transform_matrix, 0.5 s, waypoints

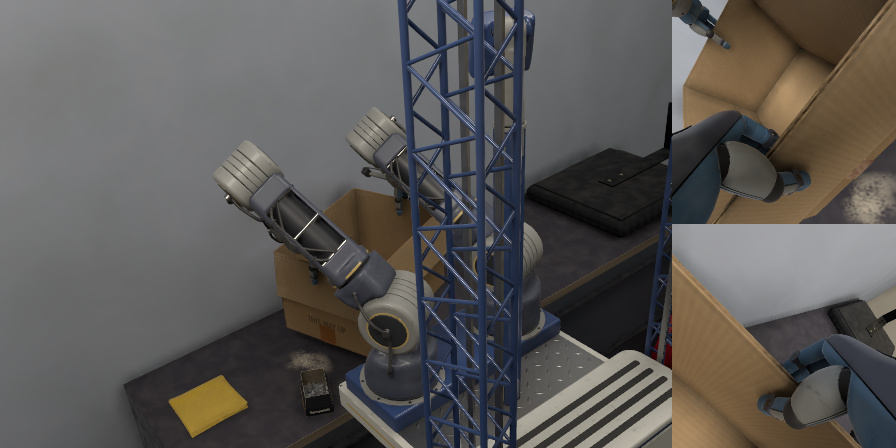R 761 -311 258, 5 16 -99, 38 -92 -13, 10, tips 13 26 104, 18 48 105, 4 49 105, -10 48 102. L 643 44 256, 1 14 -99, -37 92 13, 7, tips 13 -26 105, 18 -45 106, 3 -46 105, -10 -45 102. Camera -673 760 1242, 75 -45 -49, -56 -82 -11
right matrix: 0.924 0.379 0.055 0.761 0.366 -0.917 0.162 -0.311 0.111 -0.129 -0.985 0.258; gripper: 0.010; thumb: 0.013 0.026 0.104; index: 0.018 0.048 0.105; middle: 0.004 0.049 0.105; ring: -0.010 0.048 0.102
left matrix: -0.929 -0.369 0.009 0.643 -0.364 0.921 0.141 0.044 -0.060 0.128 -0.990 0.256; gripper: 0.007; thumb: 0.013 -0.026 0.105; index: 0.018 -0.045 0.106; middle: 0.003 -0.046 0.105; ring: -0.010 -0.045 0.102

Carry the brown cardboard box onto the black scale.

right matrix: 0.925 0.377 0.053 0.760 0.364 -0.917 0.164 -0.309 0.111 -0.132 -0.985 0.222; gripper: 0.000; thumb: 0.015 0.042 0.099; index: 0.017 0.039 0.101; middle: 0.003 0.044 0.103; ring: -0.010 0.046 0.101
left matrix: -0.930 -0.368 0.008 0.640 -0.364 0.920 0.143 0.046 -0.060 0.130 -0.990 0.220; gripper: 0.000; thumb: 0.015 -0.047 0.097; index: 0.017 -0.035 0.102; middle: 0.003 -0.043 0.104; ring: -0.010 -0.040 0.100
